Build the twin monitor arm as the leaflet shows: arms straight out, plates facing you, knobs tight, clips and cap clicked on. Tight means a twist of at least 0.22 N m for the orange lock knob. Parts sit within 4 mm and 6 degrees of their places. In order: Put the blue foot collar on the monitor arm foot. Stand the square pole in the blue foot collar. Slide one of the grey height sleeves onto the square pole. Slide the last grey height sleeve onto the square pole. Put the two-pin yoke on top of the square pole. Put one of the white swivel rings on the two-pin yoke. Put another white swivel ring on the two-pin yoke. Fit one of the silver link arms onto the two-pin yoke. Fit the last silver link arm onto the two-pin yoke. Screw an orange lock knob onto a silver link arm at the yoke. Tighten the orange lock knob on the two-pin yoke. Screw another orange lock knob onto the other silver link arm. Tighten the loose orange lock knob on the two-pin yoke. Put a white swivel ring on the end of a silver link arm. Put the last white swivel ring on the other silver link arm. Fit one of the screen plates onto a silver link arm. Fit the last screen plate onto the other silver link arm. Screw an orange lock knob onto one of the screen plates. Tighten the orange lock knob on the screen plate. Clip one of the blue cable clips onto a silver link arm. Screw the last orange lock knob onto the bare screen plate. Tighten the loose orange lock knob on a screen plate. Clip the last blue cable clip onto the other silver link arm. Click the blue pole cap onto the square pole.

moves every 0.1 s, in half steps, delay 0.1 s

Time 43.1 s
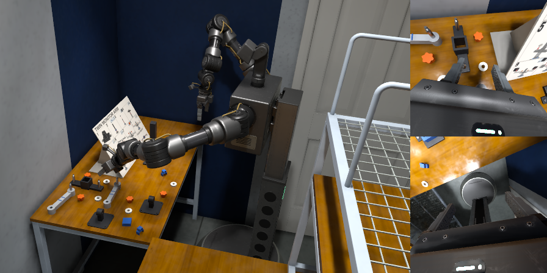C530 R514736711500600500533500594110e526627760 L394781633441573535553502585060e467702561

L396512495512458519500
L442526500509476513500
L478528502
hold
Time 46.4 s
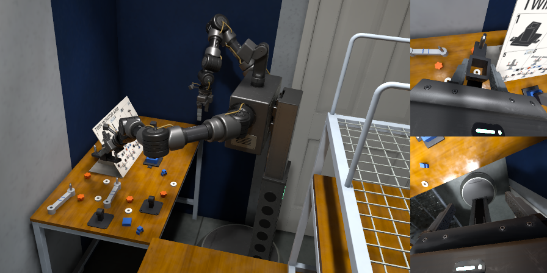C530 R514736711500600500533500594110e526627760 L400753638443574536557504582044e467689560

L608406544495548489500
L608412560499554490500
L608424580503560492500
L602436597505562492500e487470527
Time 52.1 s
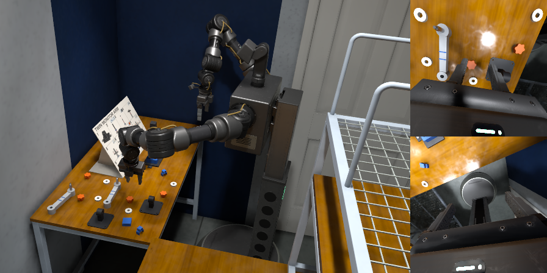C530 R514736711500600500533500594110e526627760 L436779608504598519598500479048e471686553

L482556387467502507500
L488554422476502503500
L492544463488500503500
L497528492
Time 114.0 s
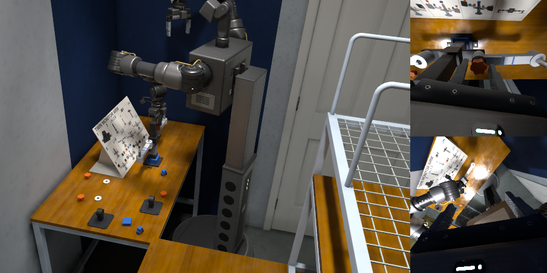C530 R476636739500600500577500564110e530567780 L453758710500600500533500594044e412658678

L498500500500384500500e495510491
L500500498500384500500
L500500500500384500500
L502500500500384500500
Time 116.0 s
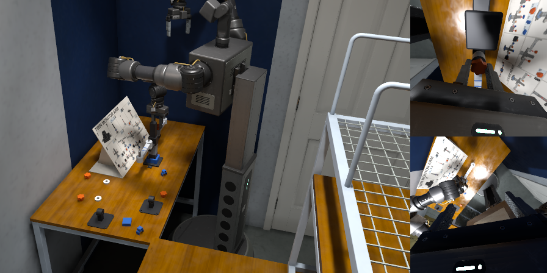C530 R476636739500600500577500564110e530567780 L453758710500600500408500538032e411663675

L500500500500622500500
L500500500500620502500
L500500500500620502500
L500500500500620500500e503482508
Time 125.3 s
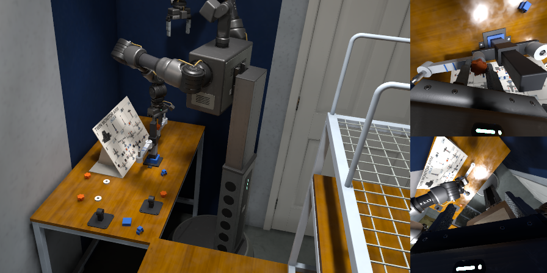C530 R476636739500600500577500564110e530567780 L453758710500600500441500419032e416646685

hold
L500500500500500500512
hold
hold
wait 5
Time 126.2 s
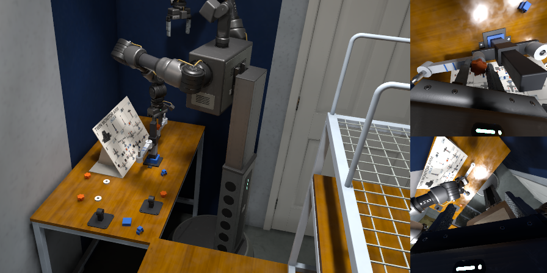C530 R476636739500600500577500564110e530567780 L453758710500600500441500419042e416646685

L500500500502478500500
L500500500502436500500
L500500500500402500500e495510493
L500500500500388500500
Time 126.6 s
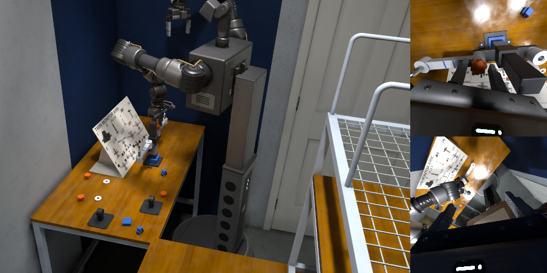C530 R476636739500600500577500564110e530567780 L453758710500600501456501410044e416647684

L500500500500386500500
L500500500500384500500
L500500500500384500500e496512496
Re500500498 L500500500500384500500
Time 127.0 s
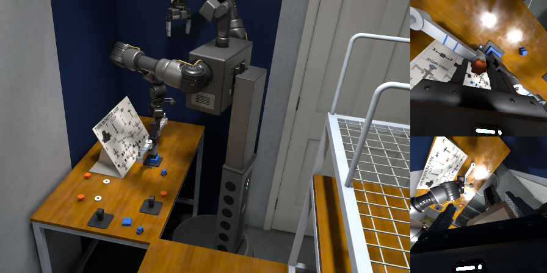C530 R476636739500600500577500564110e530567780 L453758710500600500529500404044e415650683

L500500500500384500500
L500502498500384500500
L500498500500384500500
L500500500500384500500e495512493
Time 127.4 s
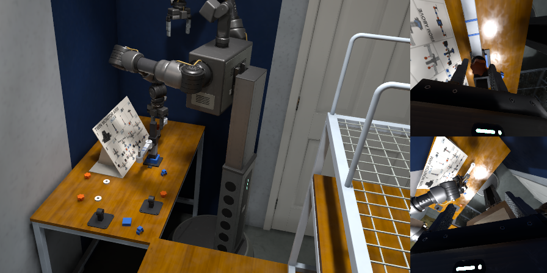C530 R476636739500600500577500564110e531567780 L453758710500600500588500452044e414653681

L500500500502384500500
L500500500500386500500
L500500500500386500500e495510493
L500498502500384500500
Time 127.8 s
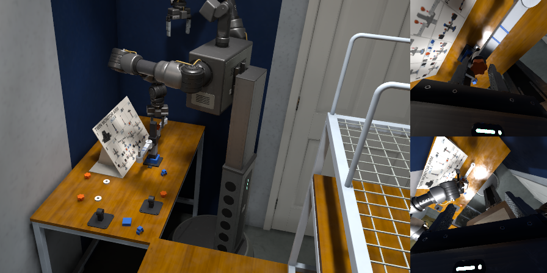C530 R476636739500600500577500564110e530567781 L453758710500600500596500527044e412656679

L500500500500384500500
L500500498500386500500
L500500500500384500500
L500500500500384500500e498510496
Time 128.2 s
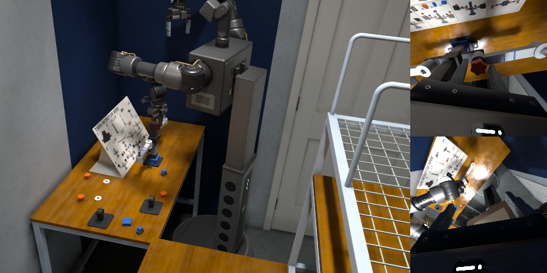C530 R476636739500600500577500564110e531567780 L453758710500600500550500587044e412658678

L500500500500384500500
L500500500500384500500
L502500500500384500500
L502500500500384500500e500512498
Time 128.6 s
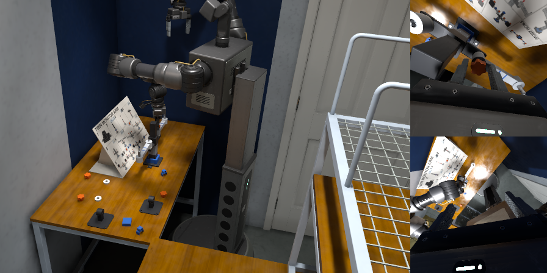C530 R476636739500600500577500564110e530567781 L453758710500600500476500597044e411661677

L500500498500384500500
L500500498500384500500
L500500500500394500500
L500500500500414500500e500502500
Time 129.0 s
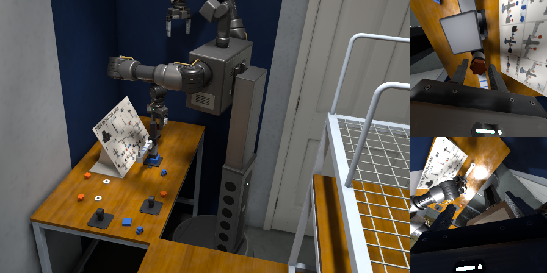C530 R476636739500600500577500564110e530567780 L453758710500600500415500552044e411663675

L500500500500442500460e502492504
L500500500500472500460
L500500500500492500460
L500500500
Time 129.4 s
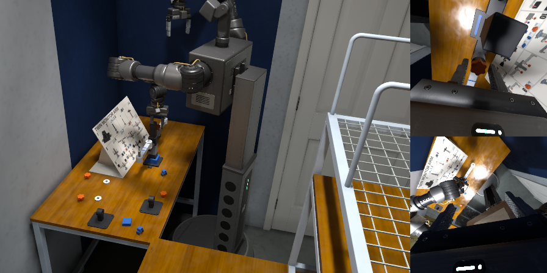C530 R476636739500600500577500564110e530567780 L453758710500600500401500512044e411663676

hold
hold
L500500500500500500465
hold
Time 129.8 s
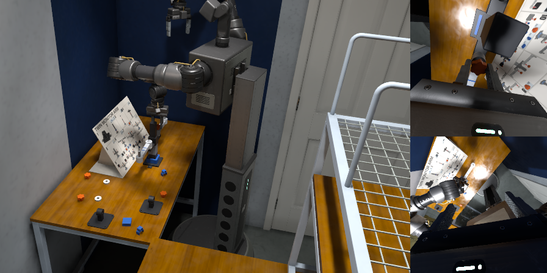C530 R476636739500600500577500564110e530567781 L453758710500600500401500511033e411663676

L500500500500522500500
L500500500500564500500
L500500500500598500500e503484508
L500500500500614500500
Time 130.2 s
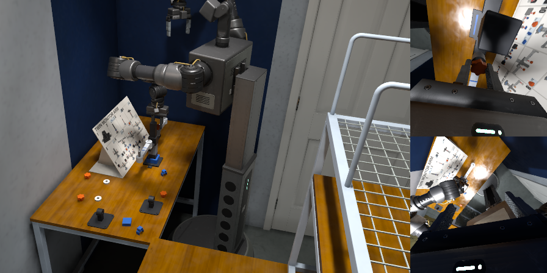C530 R476636739500600500577500564110e530567781 L453758710500600500404500527032e411663676

L500500500500614500500
L500500500500614500500
L500500500500614500500e503482508
L500500500500616500500
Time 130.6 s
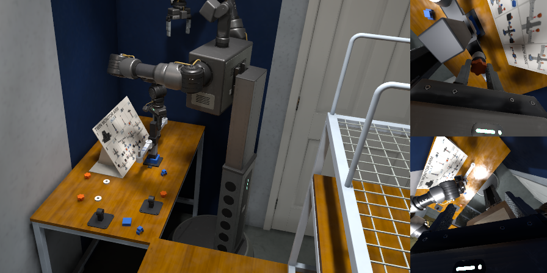C530 R476636739500600500577500564110e530567780 L453759710500600500449500586032e411660677

L500500500500616502500
L500500500500616502500
L500500500500614502500
Re500498500 L500500500500616500500e505482511
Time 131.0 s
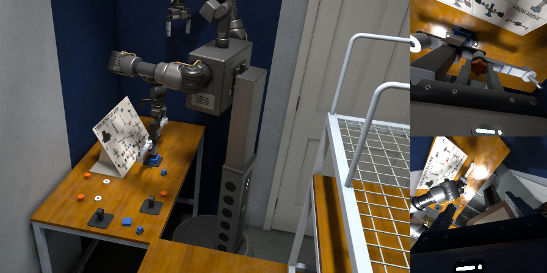C530 R476636739500600500577500564110e531567780 L453759710500600501523500597032e412657678

L500500500500616502500
L500500500500616502500
L500500500500616502500
L500500500500616500500
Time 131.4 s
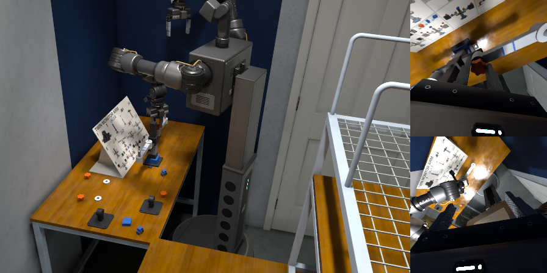C530 R476636739500600500577500564110e531567780 L453759710500600500579500562032e413654680

L498500500500616500500e505482509
L498500500500616502500
L500500500500614502500
L500500500500616502500
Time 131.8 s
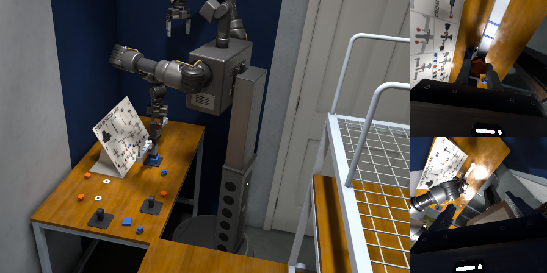C530 R476636739500600500577500564110e531567780 L453759710500600500598500480032e414652682

L500500500500616500500e507484511
L498500500502614500500
L498500500502604500500
L500500500502588502500e502502502
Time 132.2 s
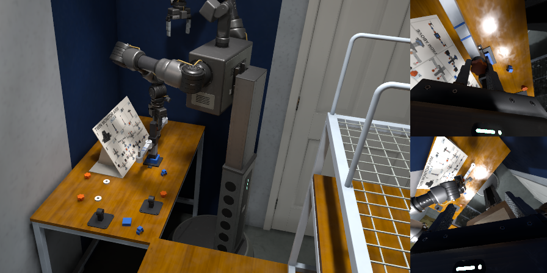C530 R476636739500600500577500564110e530567780 L453759710500600500557500418032e415649683

L500500500502572502500e496512496
L500500500500564500500
L498500500500550500500
hold
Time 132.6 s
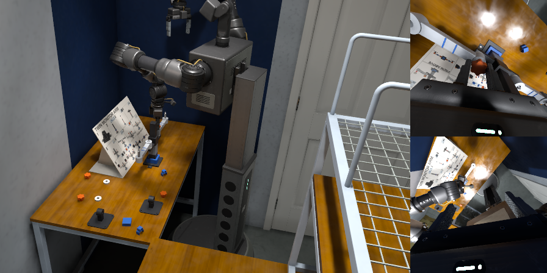C530 R476636739500600500577500564110e530566781 L453759710500600500507500400032e415650683

L498500502502510502500
hold
hold
L496500502502502500510
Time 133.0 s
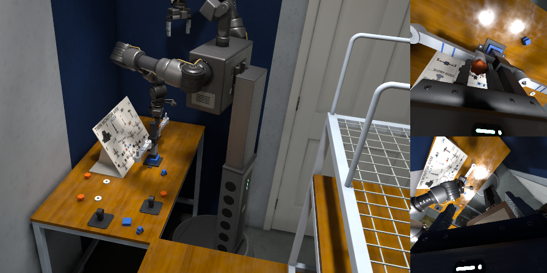C530 R476636739500600500577500564110e530566781 L454759710500600499496499400032e415649683

hold
hold
hold
L502496500
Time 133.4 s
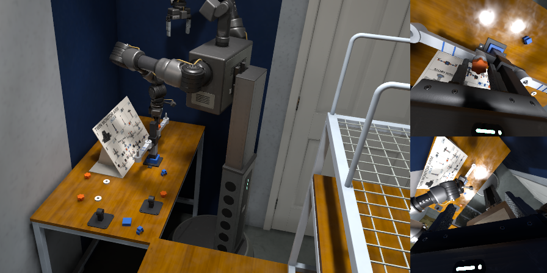C530 R475636739500600500577500564110e530566781 L453759710500600500495500400042e415649683

L502482500
L502462500
L500434500
L500410498500498500505
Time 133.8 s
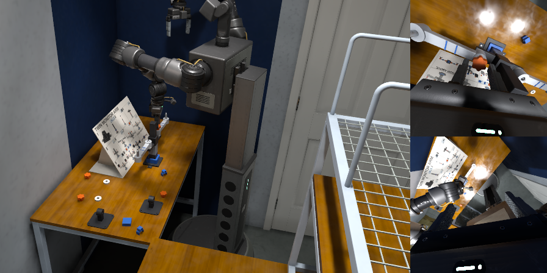C530 R476636739500600500577500564110e530566781 L453754710500600500495500400042e415647683

L495392489500494502500
L489390475502486502500
L468418440508466503500e479422411
L446452404512444501500e461454371
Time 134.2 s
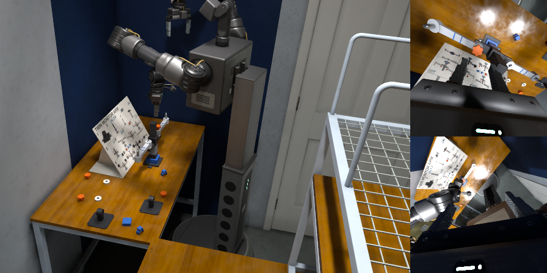C530 R476636739500600500577500564110e530566781 L452734707499600502502502400047e415630678

L430480378516428502500e451482340
L425492373516424500500e455500320
L422500377518424498500e469514302
L419500387519424496500e488522286
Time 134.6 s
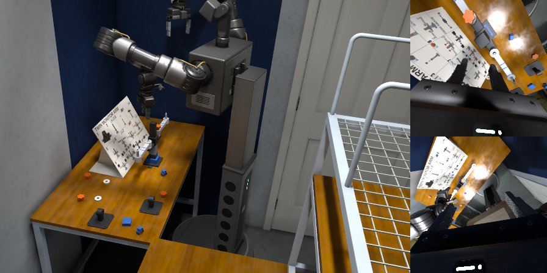C530 R475636739500600500577500564110e531567780 L439730685495599511546512412047e407624649

L412498398519424496500e508546270
L401498407521422494500e533576262
L390500416521422490500
L379500427521424488500
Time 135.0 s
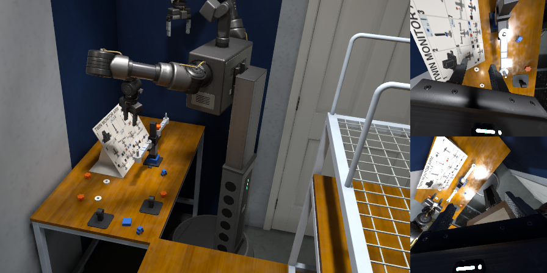C530 R476636739500600500577500564110e531567780 L421729666491597521584519449047e408633605

L367500442523424488500
L364502455523426488500
L363514465524428486500
L368532470524434484500
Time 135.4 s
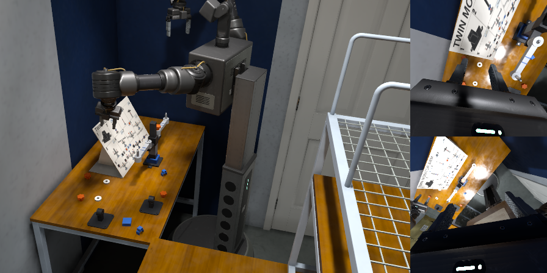C530 R476636739500600500577500564110e530567780 L396730654487594530599515499047e419642579

L382564474522442484500
L402594478517452488500e482544522
L431620487513466491500e474554533
L458634494508480497500
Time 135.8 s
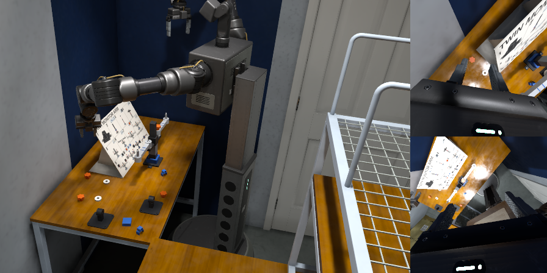C530 R476636739500600500577500564110e531567780 L375743649484591537593502536047e419650578

L484644500e480584536
L498644504502498500500
L503642506
L503632506
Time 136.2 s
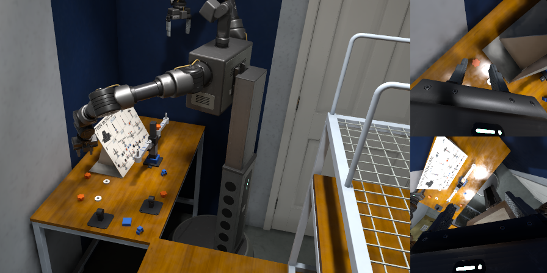C530 R476636739500600500577500564110e531567780 L371770648483591538591500542047e415664585

L503602506
L503570506
L503534506
hold
